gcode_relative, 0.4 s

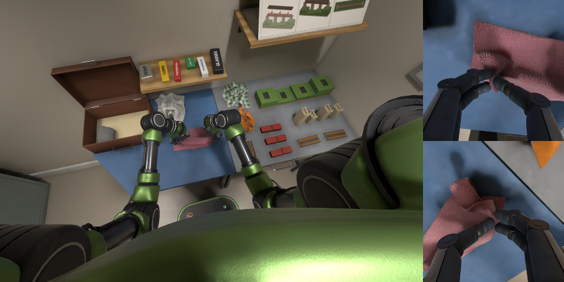R 478 -115 61, 2 0 -100, -71 -71 -2, 0, tips 0 -7 141, 12 10 145, -12 8 144. L 487 52 61, 2 0 -100, 6 -100 0, 0, tips 0 7 141, 12 -9 144, -12 -10 144. Base. Camera 91 -14 869, 40 -10 -91, -24 -97 0

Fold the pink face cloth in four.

T1 G91 G1 X-6.7 Y-0.7 Z-20.6 A-0.3 B0.7 C0.0 S0.0
T2 G91 G1 X-6.4 Y-0.4 Z-20.3 A0.2 B0.9 C-1.5 S0.0
T2 M100 (middle) 0.0 1.0 -0.3
